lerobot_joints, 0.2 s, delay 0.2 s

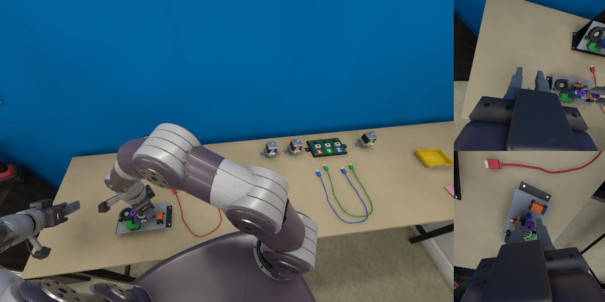R joints -48 33 27 81 1 39 118, 353 138 94, -1 0 -100, -94 -33 1, 29. L joints 42 -1 59 91 77 34 -124, 430 362 152, 60 -19 -78, -26 -97 4, 29. Torso joints 785. Base. Camera 11 -25 773, 57 -22 -79, -37 -93 0
{"right_j1.pos": -47.8, "right_j2.pos": 33.5, "right_j3.pos": 26.8, "right_j4.pos": 81.4, "right_j5.pos": 0.9, "right_j6.pos": 38.5, "right_j7.pos": 117.9, "right_grip.pos": 31, "left_j1.pos": 42.3, "left_j2.pos": -1.1, "left_j3.pos": 59.0, "left_j4.pos": 91.3, "left_j5.pos": 77.0, "left_j6.pos": 34.2, "left_j7.pos": -124.0, "left_grip.pos": 31, "t1.pos": 784.5, "forward.pos": 0.0, "left.pos": 0.0, "turn_left.pos": 0.0}

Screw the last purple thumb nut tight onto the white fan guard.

{"right_j1.pos": -47.9, "right_j2.pos": 33.4, "right_j3.pos": 26.9, "right_j4.pos": 81.2, "right_j5.pos": 0.6, "right_j6.pos": 38.5, "right_j7.pos": 66.9, "right_grip.pos": 31, "left_j1.pos": 42.3, "left_j2.pos": -1.1, "left_j3.pos": 59.0, "left_j4.pos": 91.3, "left_j5.pos": 77.0, "left_j6.pos": 34.2, "left_j7.pos": -124.0, "left_grip.pos": 31, "t1.pos": 784.5, "forward.pos": 0.0, "left.pos": 0.0, "turn_left.pos": 0.0}
